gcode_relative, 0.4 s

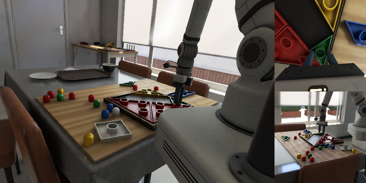R 451 -51 47, 1 1 -100, 64 -77 0, 44. Camera -200 398 321, 89 -33 -32, -32 -94 9

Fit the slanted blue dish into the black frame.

G91 G1 X8.1 Y-6.3 Z18.4 A-0.2 B0.1 C-0.9 S83.7
